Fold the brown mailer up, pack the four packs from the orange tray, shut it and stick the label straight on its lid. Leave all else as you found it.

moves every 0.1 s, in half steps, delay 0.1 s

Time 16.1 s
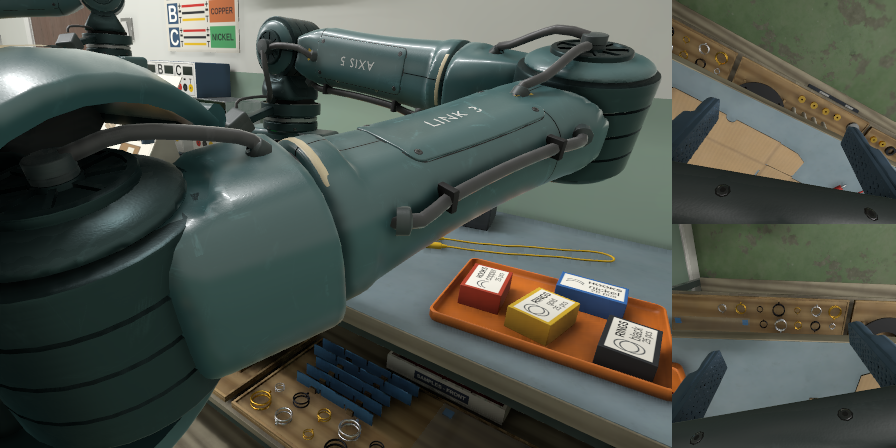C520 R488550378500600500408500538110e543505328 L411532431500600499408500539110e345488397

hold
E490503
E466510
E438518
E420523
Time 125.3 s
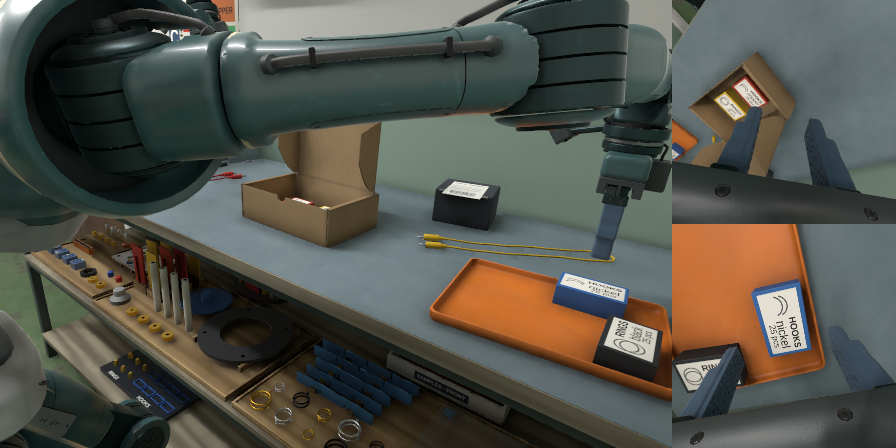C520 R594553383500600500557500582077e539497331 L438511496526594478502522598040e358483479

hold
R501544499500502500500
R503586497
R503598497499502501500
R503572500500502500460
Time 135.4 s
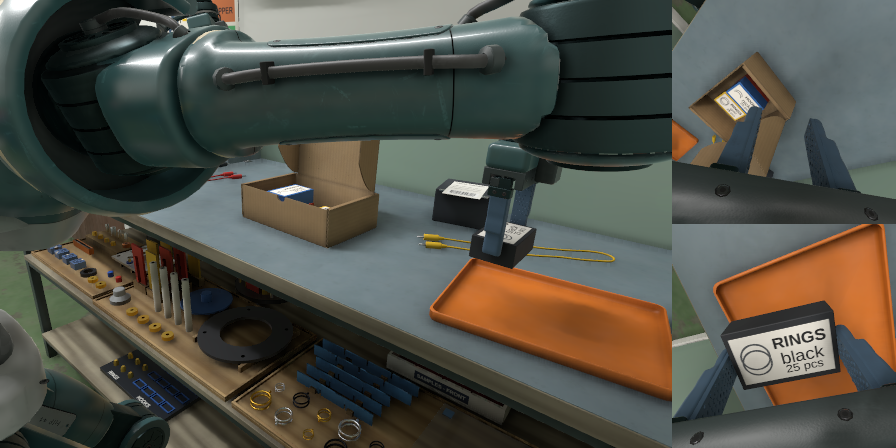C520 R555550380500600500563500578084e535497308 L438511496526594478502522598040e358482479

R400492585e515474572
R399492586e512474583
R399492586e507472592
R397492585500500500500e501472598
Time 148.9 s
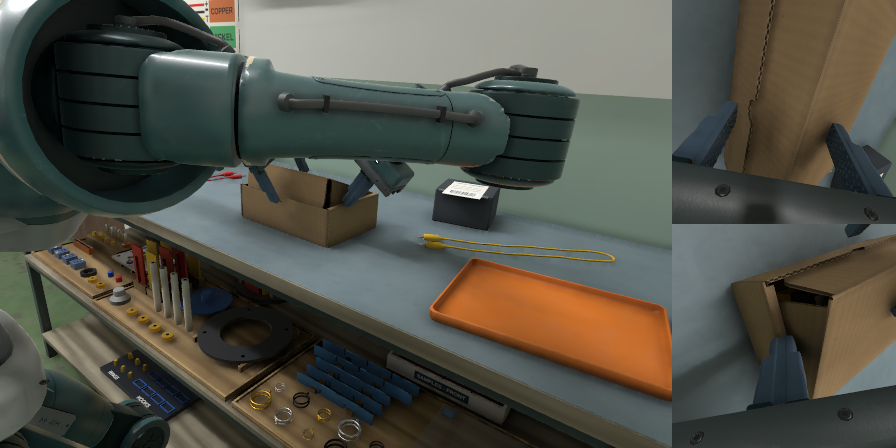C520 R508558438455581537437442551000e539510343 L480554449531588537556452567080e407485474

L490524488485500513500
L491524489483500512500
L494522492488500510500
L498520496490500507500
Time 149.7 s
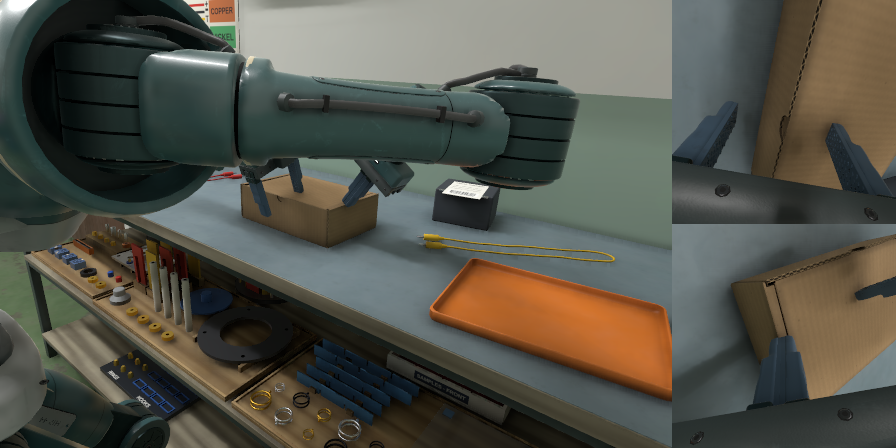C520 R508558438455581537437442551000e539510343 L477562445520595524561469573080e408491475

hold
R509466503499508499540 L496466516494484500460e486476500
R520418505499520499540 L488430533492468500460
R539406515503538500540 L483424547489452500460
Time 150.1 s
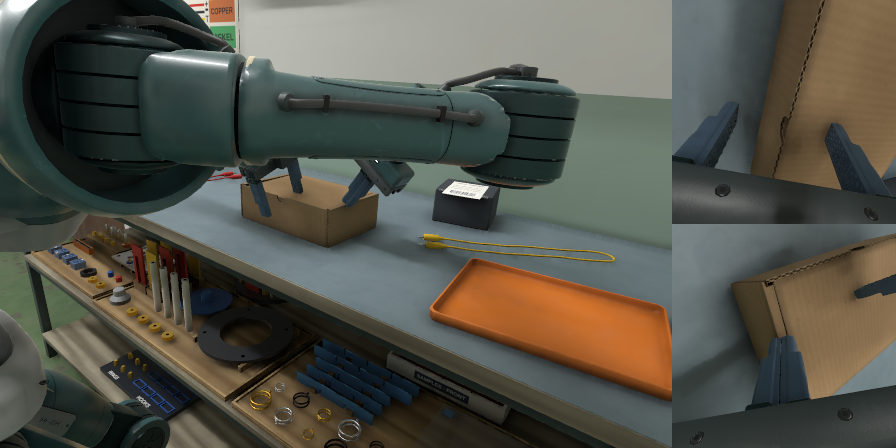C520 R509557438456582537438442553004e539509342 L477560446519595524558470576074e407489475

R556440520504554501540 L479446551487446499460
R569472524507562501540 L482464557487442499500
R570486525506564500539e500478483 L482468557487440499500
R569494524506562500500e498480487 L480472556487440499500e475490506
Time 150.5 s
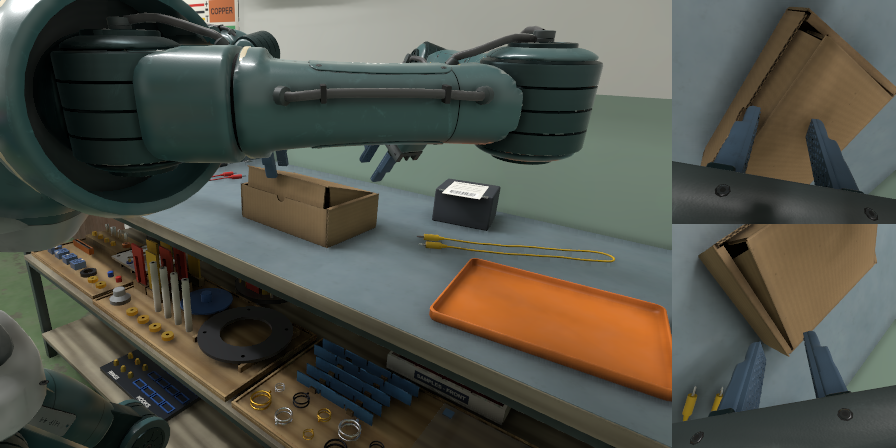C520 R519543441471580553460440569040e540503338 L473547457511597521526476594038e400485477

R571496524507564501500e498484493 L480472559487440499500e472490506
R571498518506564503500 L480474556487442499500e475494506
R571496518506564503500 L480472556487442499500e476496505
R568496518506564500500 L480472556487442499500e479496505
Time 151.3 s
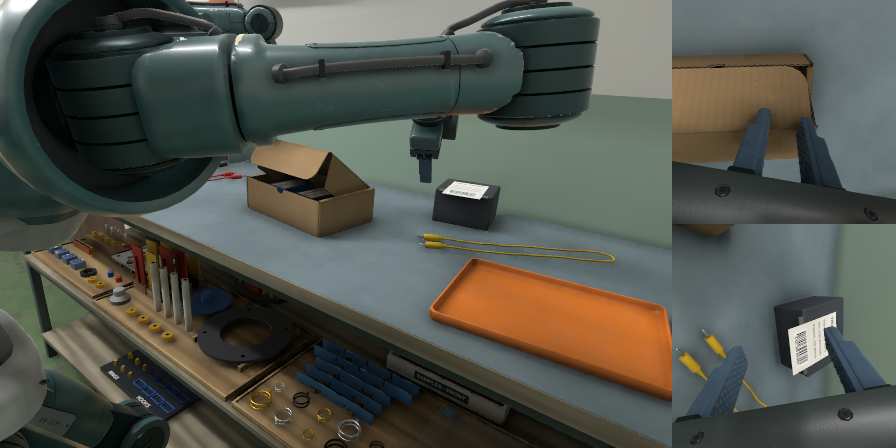C520 R548540449524575561526434570070e539497341 L465535479500600506444495583025e390482479

L490482537491460497500
R501500499500502500500 L495490520494478500500
L497496506499492501500
hold
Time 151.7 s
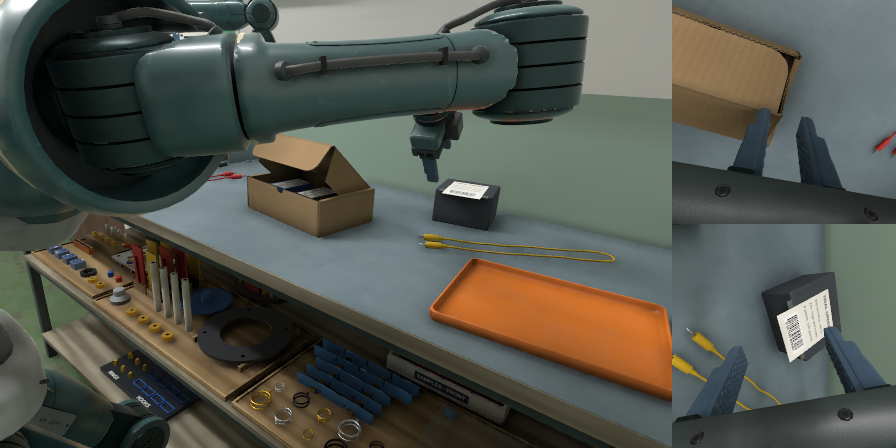C520 R551540450532574559535433566070e539497343 L463531487500600500423500564025e388482479

L500500500
R496502499500496500460 L501494499501504499539
R473506494497474500460 L501466487506520500500
R447510489494450500460 L502442474510538501500
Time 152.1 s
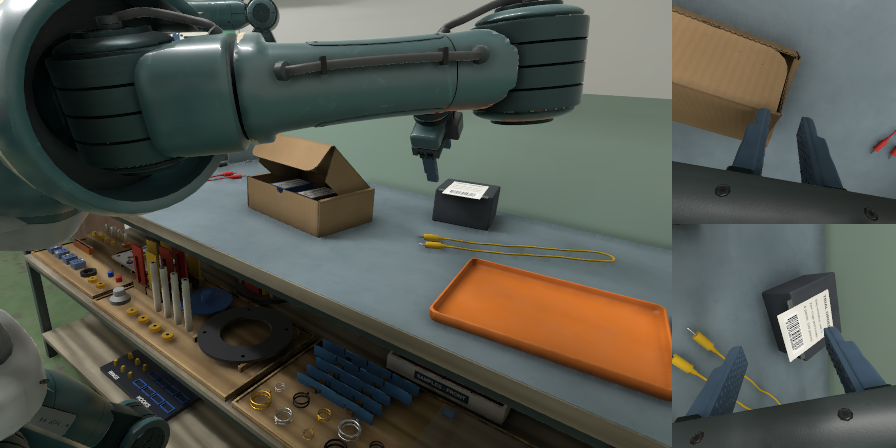C520 R551540450531574559534433566066e539497342 L463531487500600500423500564030e388482479

R435508485494436500460 L508452466516556501500
R433510483494432500460 L513480466518566501500e503482491
R433512483493434499461 L516498468518570501500e504488493
R432510482494434497500 L518498467518570501500e504492496
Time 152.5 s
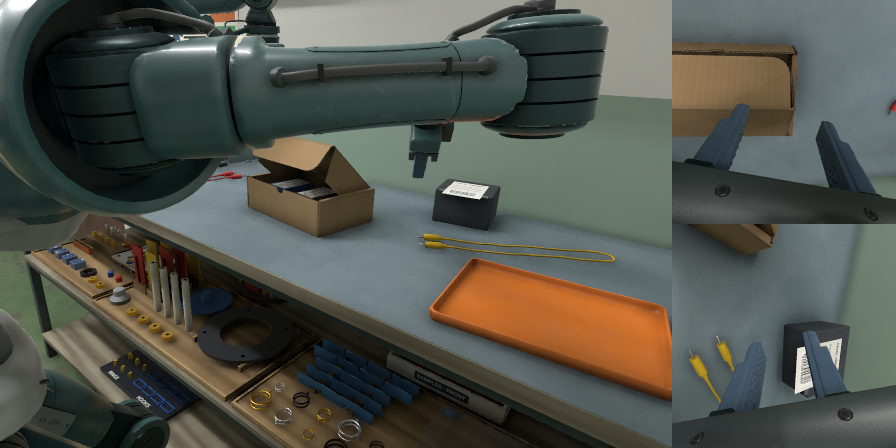C520 R539542447506577563505436577030e540499337 L464522481501600510451492587064e389477477

R432508479493434499500 L519498466518570501500e503496497
R433510478494434500500 L519500466518570501500e503494497
R432514479494432500500 L519500466518570501500
R432518485493436499500 L519498466518570501500
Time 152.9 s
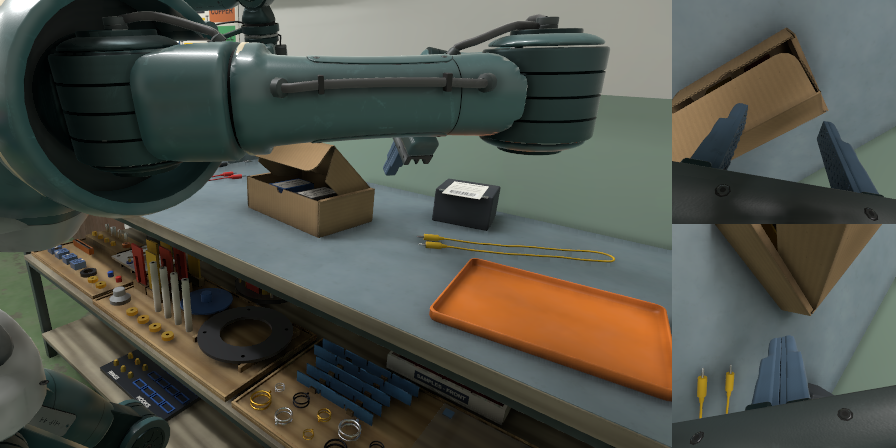C520 R525544443478580556468440573000e540502337 L468522474509597521500479598064e390476476

R429534507496450499500 L519500466518570501500
R430552530496468499500 L519504466518568501500
R443558537 L526524470516564501500
R463548531500496500500 L532546475513556501500e516518504
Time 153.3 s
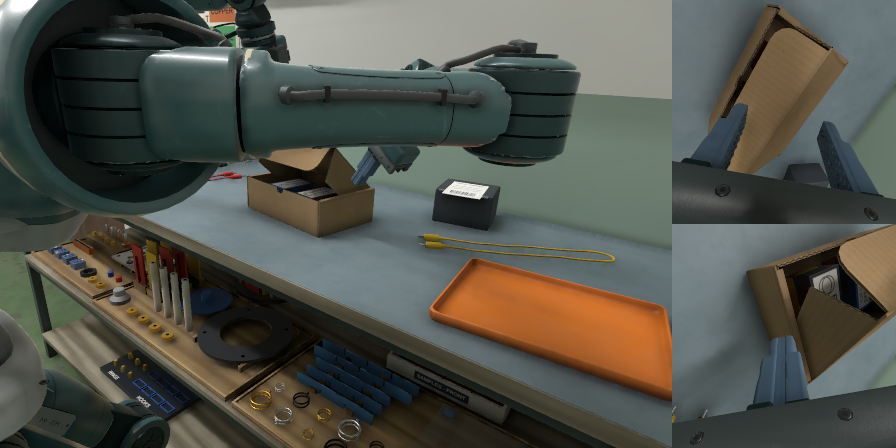C520 R510551444460582542444442559000e539506346 L472522467520594526547467582064e390476477

R485536516 L532562486508534500500
R497526506 L525560497
R500518500 L514538502500502500500
R500516500 L506514503
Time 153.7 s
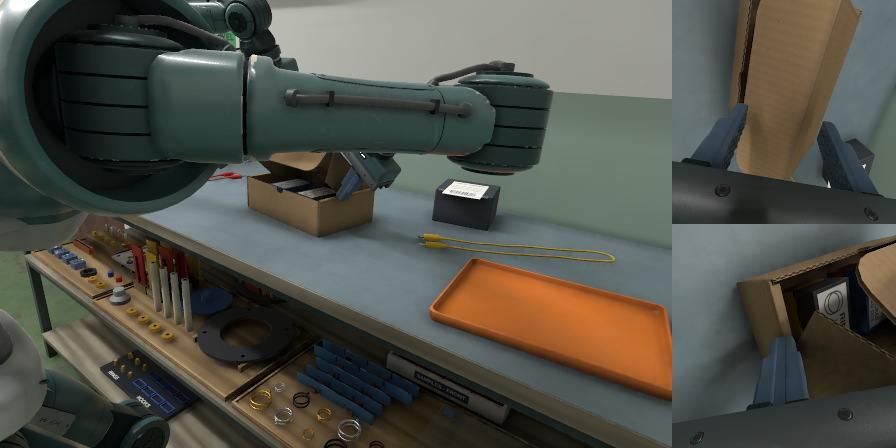C520 R506559448459582541443442558000e538510351 L478533463527593526567463565064e394481478

L501502501
hold
R501516499
hold
L501502501
L507510507
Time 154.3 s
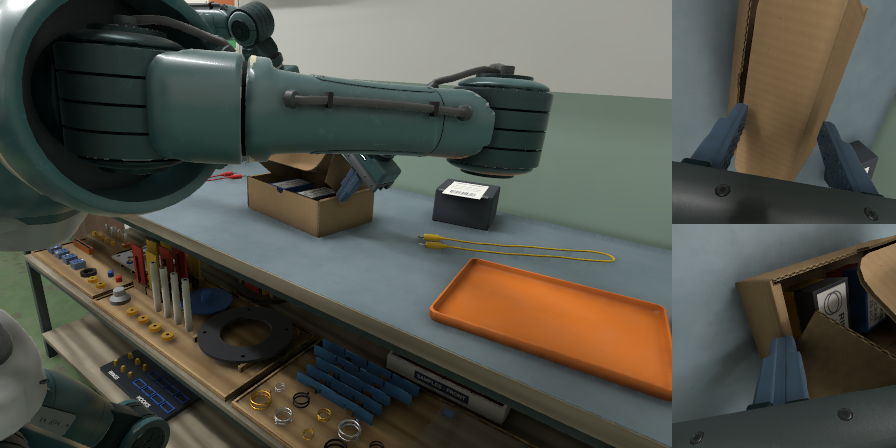C520 R505559448459581542443441557000e538510351 L479535463527593526567463565064e395482478

L512520511
R500516500 L512522514
L512518511500500500497
L510516510500500500497
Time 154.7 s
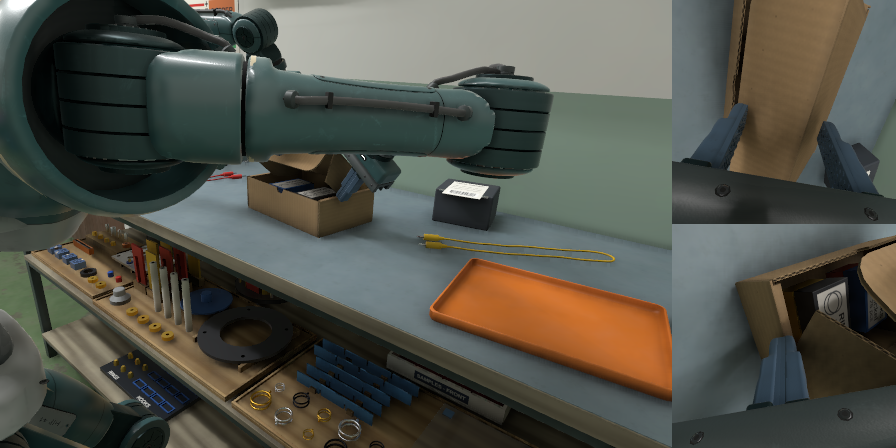C520 R505559448459581542443441558000e538510351 L480538465527593526567463565064e396484478

L510516510500500500496
L512516511501500499500
L512516511503500497489
L507518507
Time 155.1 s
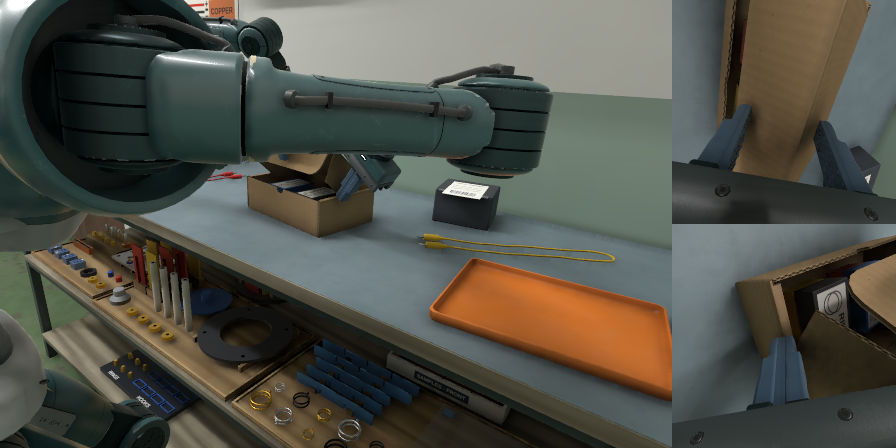C520 R505559448459581542443441558000e538510351 L482541467527593526567462564058e397486478

L503520503501500499500
L497526497504500496500
L491528495508500491504
L491530495508500491500
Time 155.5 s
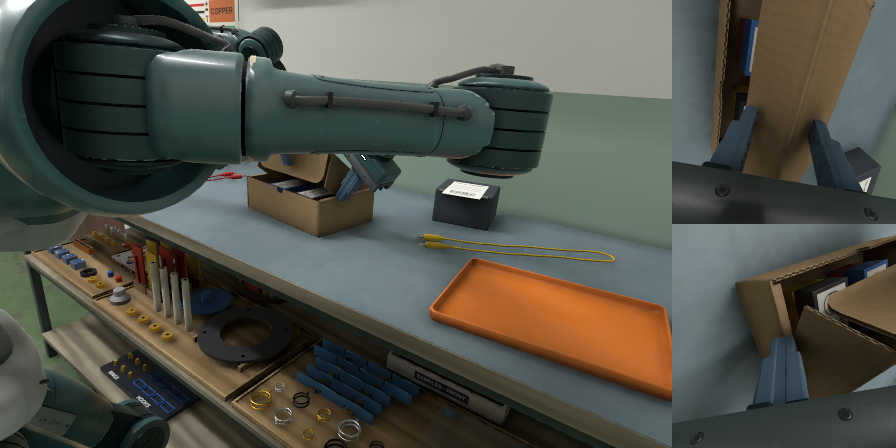C520 R505559448459581542443441558000e538510351 L483545467529591528566460564047e397488479

L494526494507500493500e496502502
L494526494507500493500
L494524494508500491519
L491522492506500494500
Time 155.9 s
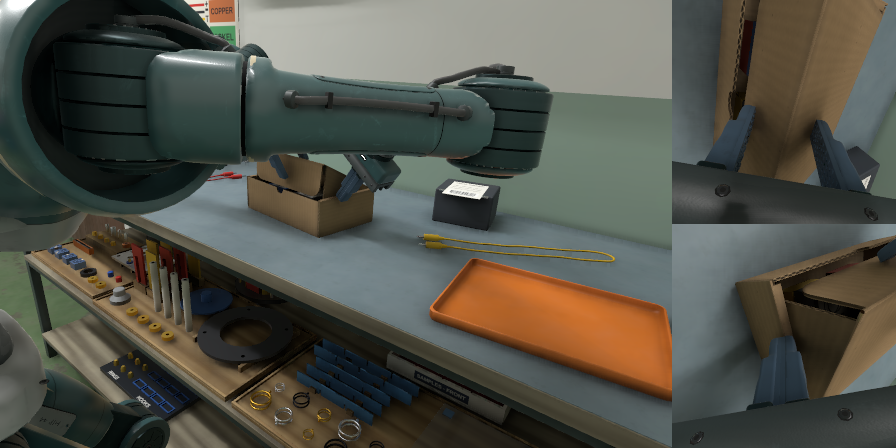C520 R505559448459581542443441558000e538510351 L481550465535588534563452561051e395489479

L490518490501500499520
L488516489496500504500
L488516489492500509500
L488518489488500513500
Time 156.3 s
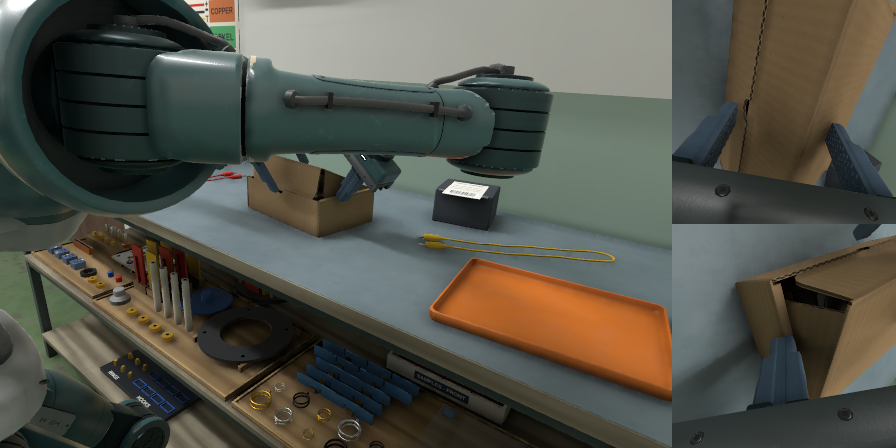C520 R505559448459581542443441558000e538510351 L479553463536586535562449560080e395490480

L488520489486500514500
L490524490486500514500
L490526490485500513500
L491522492488500510500
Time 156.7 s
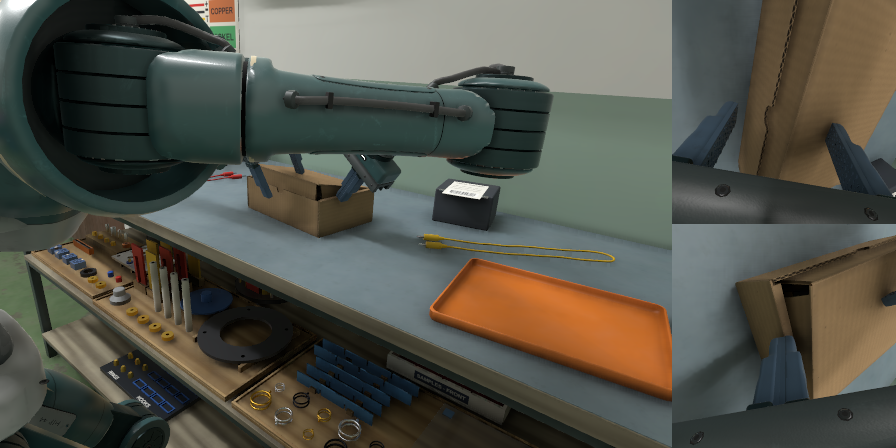C520 R505559448459581542443441558000e538510351 L476557461528592528566461564080e396492480

L494518494492500509500
L499518499
L500520500
L500518500
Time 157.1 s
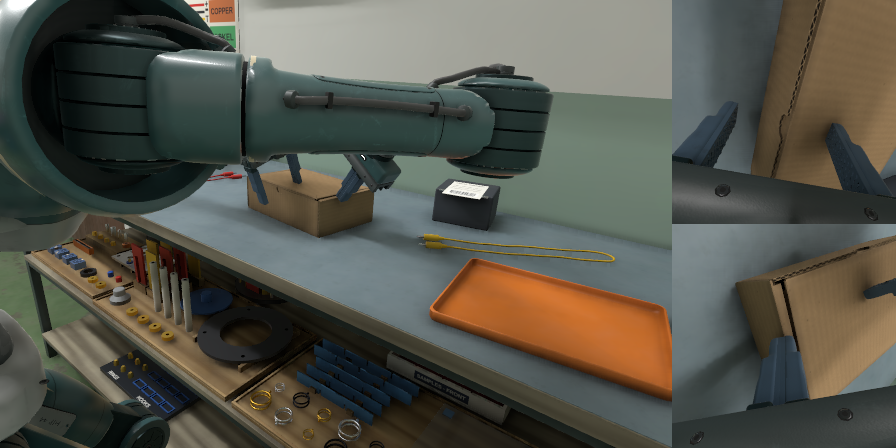C520 R505559448459581542443441558000e538510351 L475561460522595522568469566080e396494480

L500516500
hold
L500516500497500503500
hold
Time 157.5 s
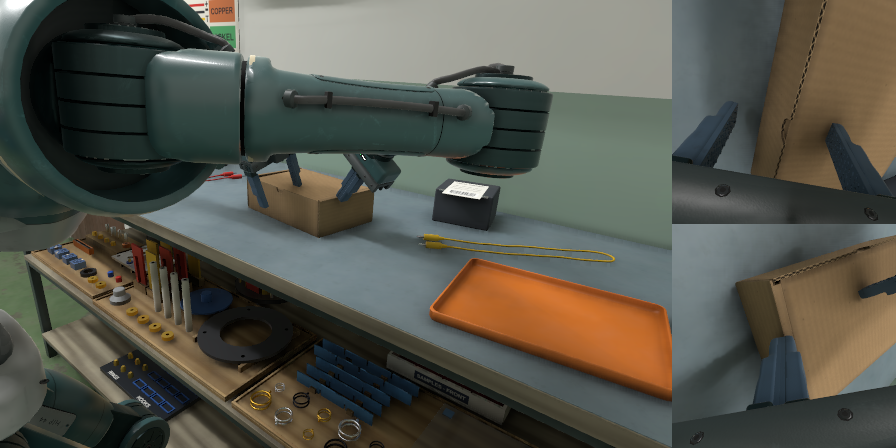C520 R505559448459581542443441558000e538510351 L475562460524594523568467566080e396495480

hold
L500508500
L500502500
L500496500
L500488500e500486497
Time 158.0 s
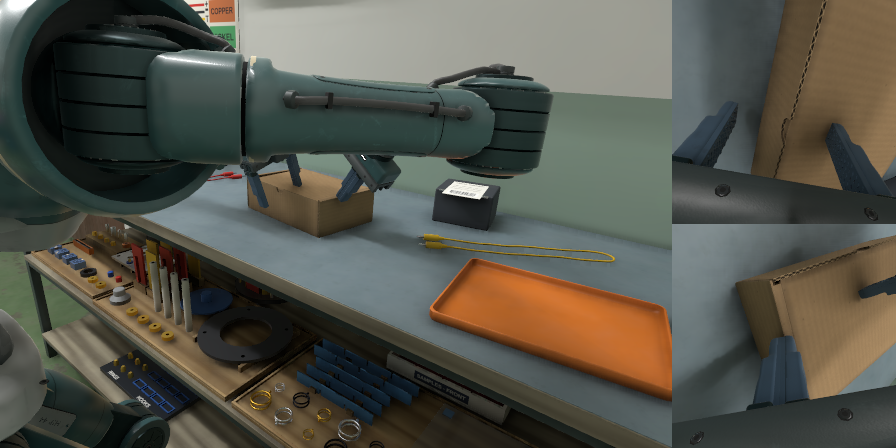C520 R505559448459581542443441558000e538510351 L475562460523595523568468566080e396495480

L501482501
L501480501
L501482501
L501484501
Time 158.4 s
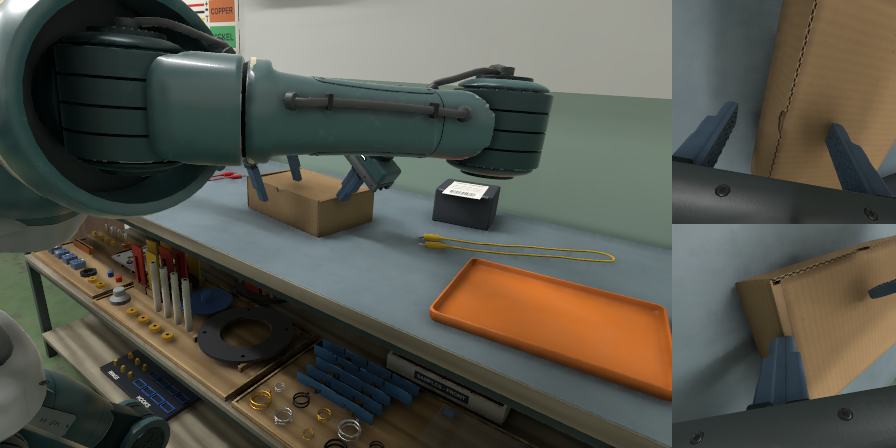C520 R505559448459581542443441558000e538510351 L475559460522595522568469566080e396492480

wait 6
L501502501
hold
hold
R514468494497506497500e504472490 L500452503
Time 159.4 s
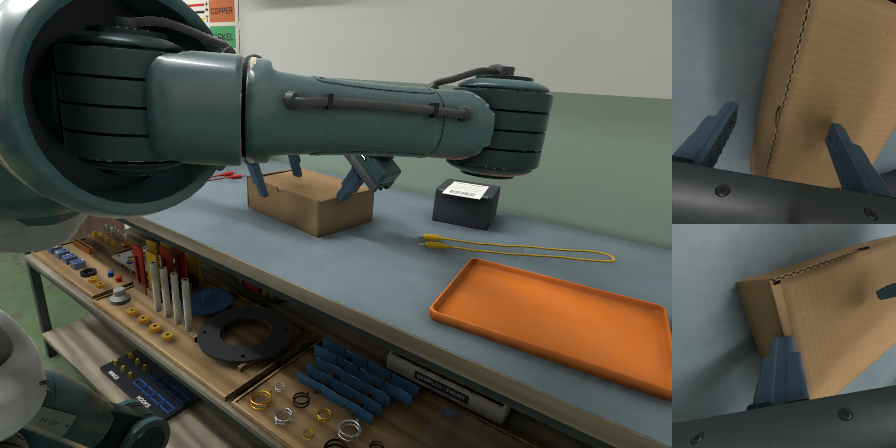C520 R505559448459581542443441558000e538510351 L475557460522595522568469566080e396491480

R531424488499514499540 L500404506497496500460
R551408493504532498540 L495392520494480500460
R565434498504548501540 L490416537492462500460
R574464507504558501540 L487450551489448500460
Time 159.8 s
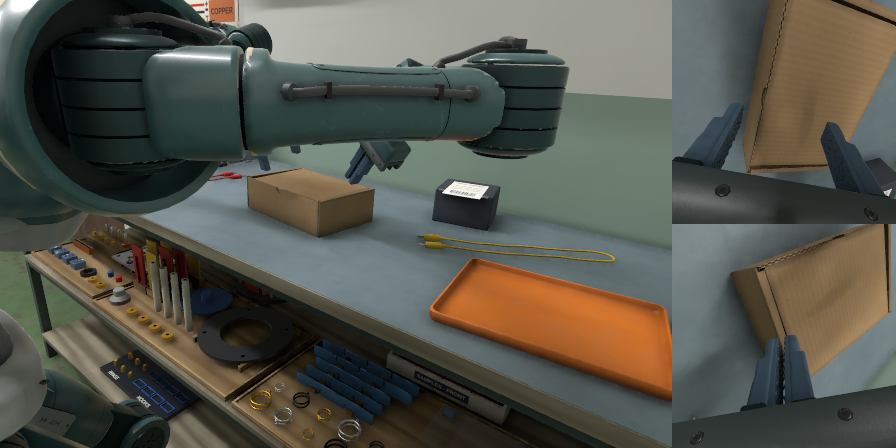C520 R511547446464581546449442564008e539504346 L475542461521595521564470570067e394485479

R575480508506560500540 L487476554487444502468e491486497
R572488508507560501540 L486490556487442502500
R571492507507558501535 L486494556489444500500
R572494508506558500500 L486496556487444499500
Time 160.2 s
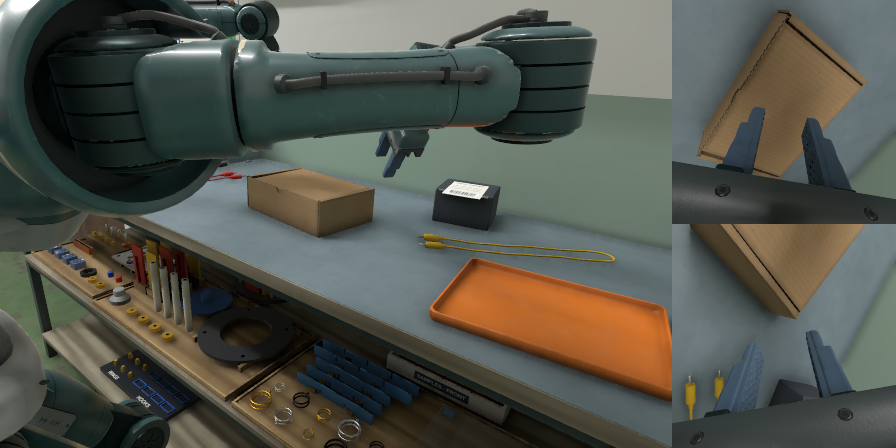C520 R526542448486579560480439576044e539500340 L472535472512597519532478592031e392482478

R572494505506560500500 L486496556487442499500
R572494505507560501500e497480503 L487496554486442500500
R569496503507558501500e497484509 L489496553487444502500
R561494503504550501500 L489494553487444502500
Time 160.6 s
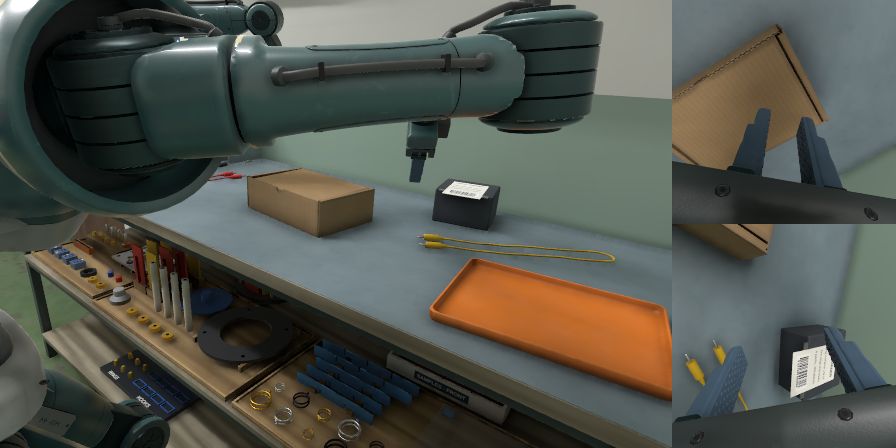C520 R542540449512576564513435575070e539497339 L469533484505599514492487599026e391483479

R548496502504540501500 L487494554489444500500
R528496502503524500500 L487494554487444499500e506502500
L489494553489444500500e508498497
R501500499 L491494544490452502500
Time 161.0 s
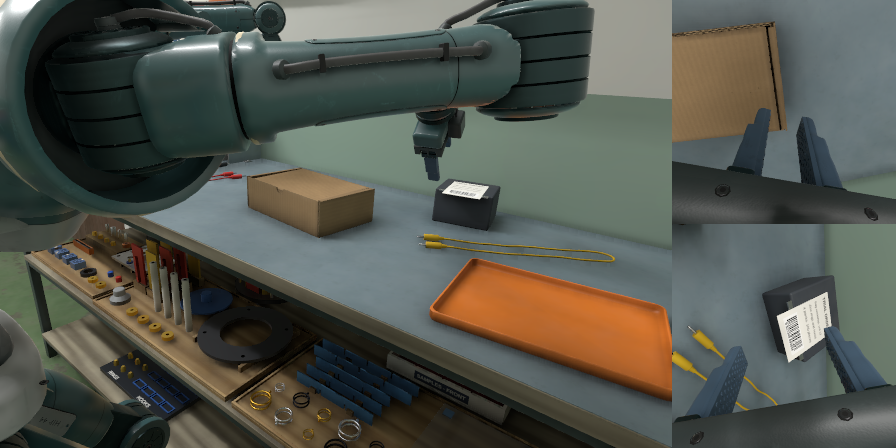C520 R552539450530574560534433566070e539496342 L467532495501600506453495588026e392484479

L492496534492462500500
L495500520496478499500
hold
hold
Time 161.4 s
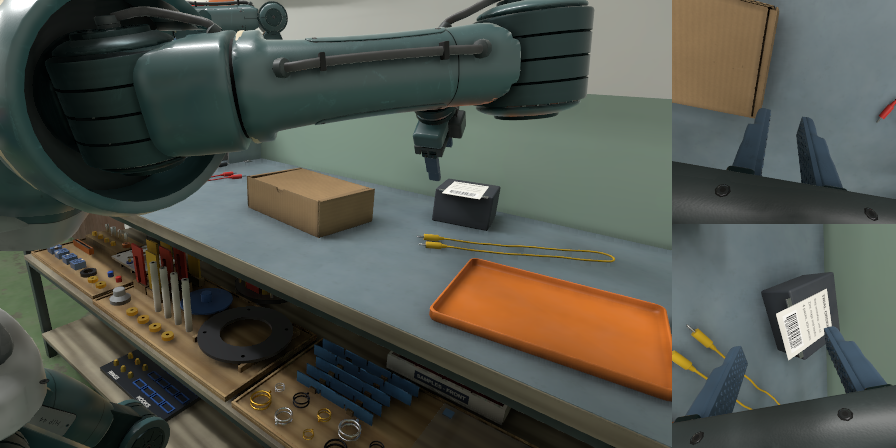C520 R552539449530574560534433566070e539496342 L465531502500600500430500572026e394485479

hold
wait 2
L500498500
hold
hold
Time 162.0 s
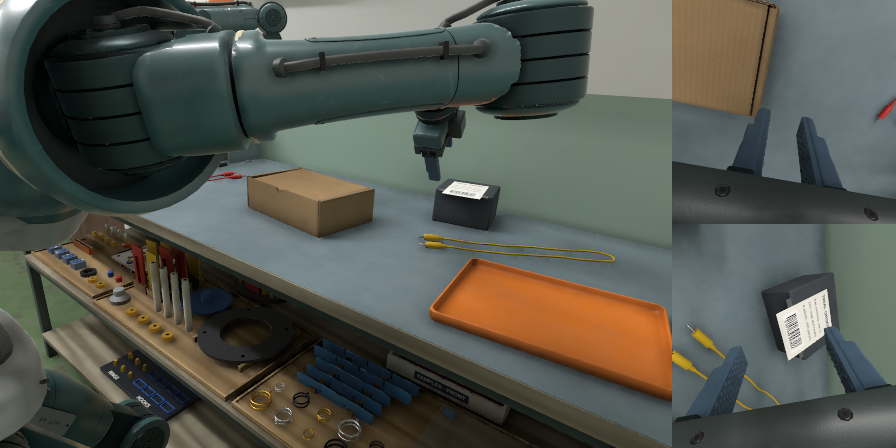C520 R552539449530574560534433566070e539496342 L465531503500600500430500572026e394485479

hold
R521522504513502493461
R540546507525502488500
R548560507531500485500 L501500499
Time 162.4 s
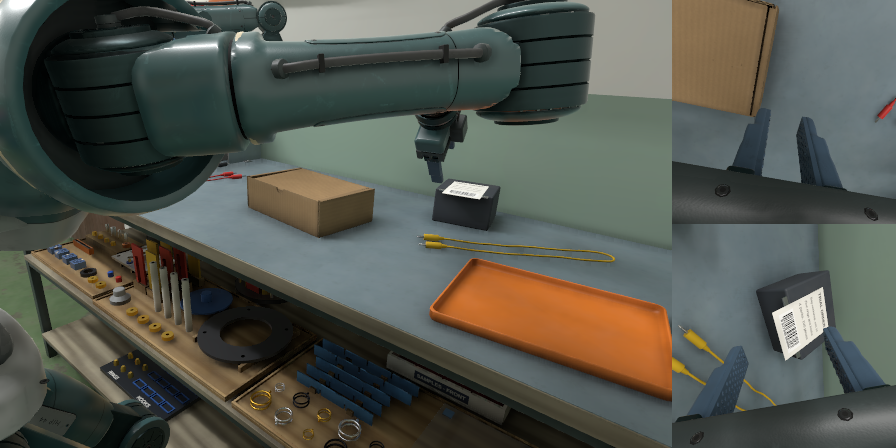C520 R554542450533570563532428562064e539497341 L465531503500600500430500572026e394485479

R546556510528500485500
R540548524521500490500
R536542540513500493500
R528530543
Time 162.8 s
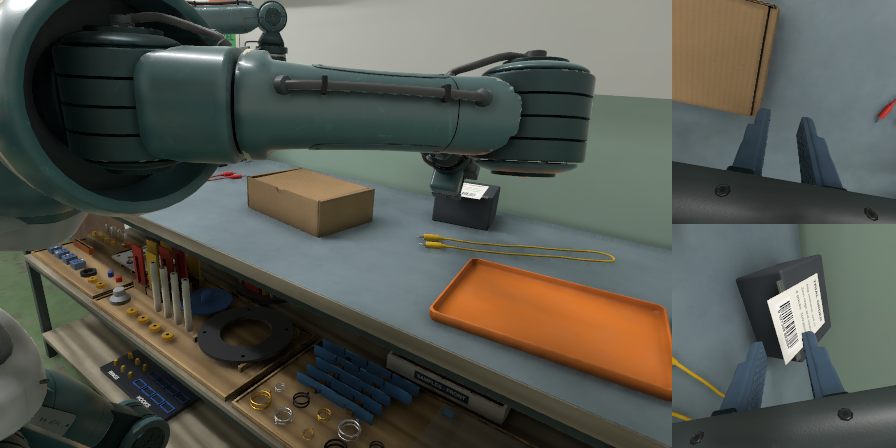C520 R563553454538555574525416549031e540507338 L465531502500600500430500572026e394485479

R519520535
R510510521
hold
hold
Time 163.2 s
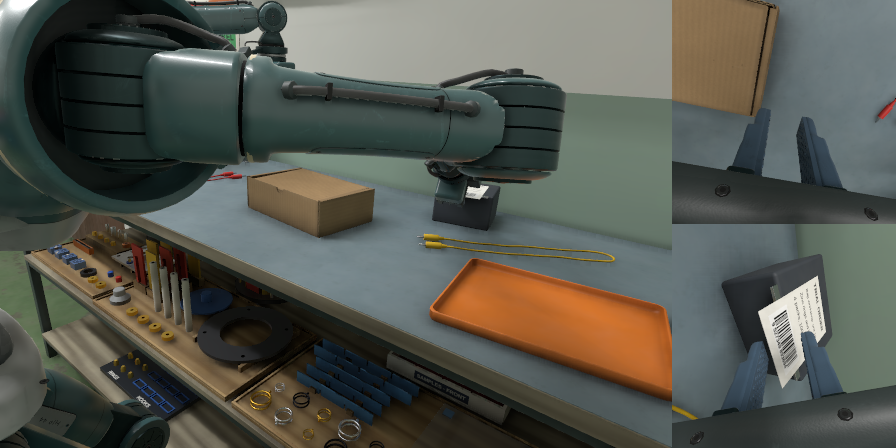C520 R567557460539554575524416548031e539511346 L465531502500600500430500572026e394485479

R500498500501500501469
hold
R500500500
hold
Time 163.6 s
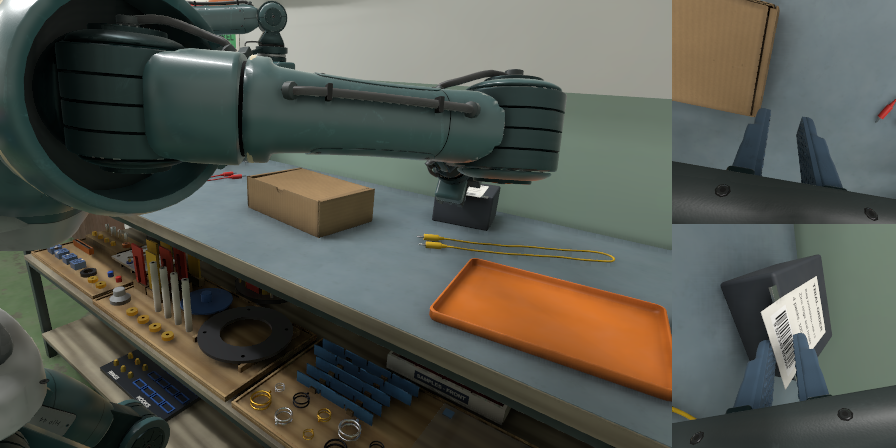C520 R567557460538553575525415547014e539511346 L465531502500600500430500572026e394485479

hold
hold
R497512494
R497488494
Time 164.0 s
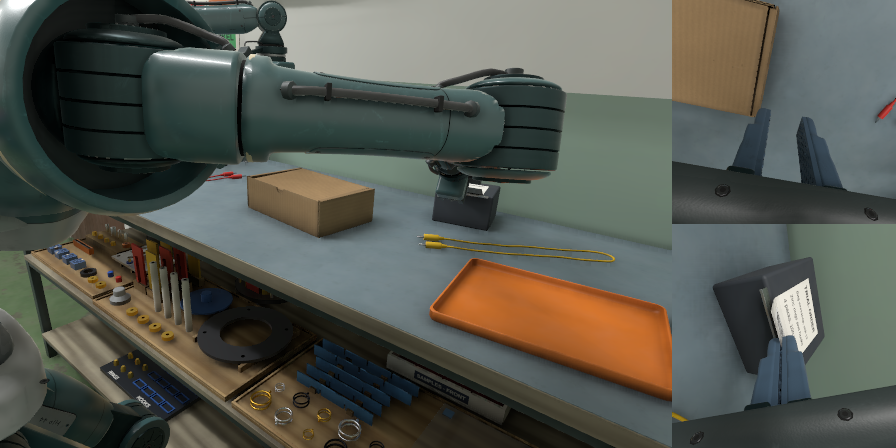C520 R567555461539551577523414546000e539511346 L465531502500600500430500572026e394485479

R496460493493500504500
R494434489492500503500e500448494
R494426489490500504500
R494432492489500506500
